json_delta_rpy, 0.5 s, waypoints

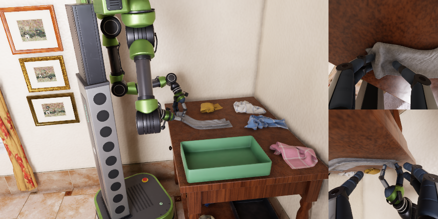R 319 -64 824, 69 46 -56, -55 84 0, 89, tips 0 -54 146, 12 52 147, -12 53 147. L 422 42 786, 1 -5 -100, 20 -98 5, 39, tips 0 29 146, 12 -27 147, -12 -27 147. Base. Camera -327 -1252 1542, 39 81 -43, 89 -46 -5

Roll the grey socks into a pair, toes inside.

{"right": {"position": {"x": 0.0, "y": -0.7, "z": 0.6}, "rotation": {"roll": -0.2, "pitch": 0.2, "yaw": 0.0}, "thumb": {"thumb_x": 0.0, "thumb_y": 0.3, "thumb_z": -0.1}, "index": {"index_x": 0.0, "index_y": 0.1, "index_z": -0.3}, "middle": {"middle_x": 0.0, "middle_y": 0.1, "middle_z": -0.3}}, "left": {"position": {"x": 0.5, "y": -0.4, "z": -3.5}, "thumb": {"thumb_x": 0.0, "thumb_y": 0.2, "thumb_z": 0.0}, "index": {"index_x": 0.0, "index_y": -0.3, "index_z": -0.1}, "middle": {"middle_x": 0.0, "middle_y": -0.3, "middle_z": -0.1}}, "base": {"forward": -0.3, "left": -0.2, "turn_left": 0.0}}
